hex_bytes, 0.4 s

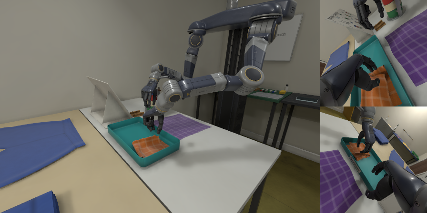R -54 266 840, -3 100 -8, -39 -9 -92, 59, tips 15 10 124, 23 84 125, 6 84 125, -10 40 66, -22 39 59. L -23 328 634, 0 100 0, 69 0 -72, 28, tips 15 -26 124, 24 -68 125, 6 -68 125, -10 -40 66, -22 -39 60. Base. Camera 399, 0 32 95, 100 0 0

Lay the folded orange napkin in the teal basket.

80080080080080080063A8008008008008008008008008008008008008008008007CB7F692F7FE80E8EAC737FB80680E7F98068078008088077FE7FF800805804809800800800
